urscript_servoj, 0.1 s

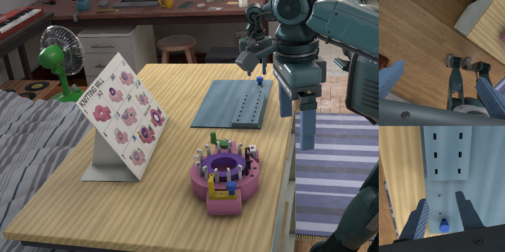R joints 73 111 -81 98 -85 82 -95, 251 -610 105, 0 0 -100, 99 -14 0, 42. L joints 152 56 -121 94 -57 110 -145, 387 331 388, 0 0 -100, 0 -100 0, 110. Torso joints 388. Base. Camera 608 1077 800, -5 -89 -46, -99 11 -10
servoj([1.2796, 1.9305, -1.4205, 1.7058, -1.4809, 1.4329, -1.6547]) # right
rq_move(157) # right
servoj([2.6449, 0.9756, -2.1167, 1.6405, -0.9874, 1.9164, -2.5355]) # left
rq_move(0) # left
set_torso([0.388])
set_base([0.000, 0.000, 0.0000])

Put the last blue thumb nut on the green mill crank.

servoj([1.3019, 1.9113, -1.4642, 1.5073, -1.4658, 1.4303, -1.9702]) # right
servoj([2.6450, 0.9745, -2.1165, 1.6391, -0.9872, 1.9173, -2.5360]) # left
